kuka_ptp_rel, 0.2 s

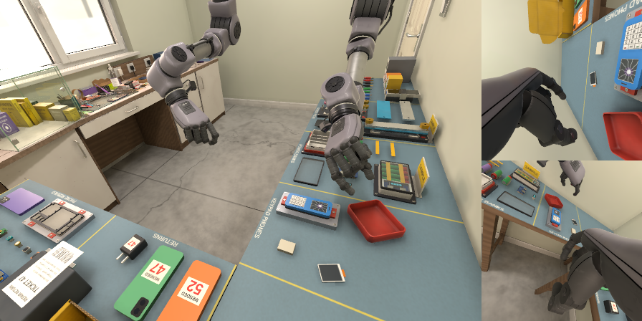R joints -19 6 108 43 -75 -74, 289 -196 129, 2 2 -100, 33 94 3, 26, tips 16 18 108, 23 74 109, 5 43 74, -11 40 66, -27 37 60. L joints -29 -6 85 -118 -18 64, 334 232 138, 38 66 -65, -91 40 -12, 36, tips 15 -12 124, 24 -81 125, 5 -43 75, -11 -40 67, -27 -37 60. Torso joints 726. Base. Camera 748 190 464, -71 -41 -57, -43 90 -10

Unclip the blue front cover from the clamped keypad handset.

R: PTP_REL {A1 -0.50, A2 0.05, A3 0.56, A4 -0.91, A5 -0.30, A6 0.36}
L: PTP_REL {A1 -0.06, A2 0.15, A3 0.23, A4 0.18, A5 1.00, A6 -1.12}
L: GRIP(36.0)
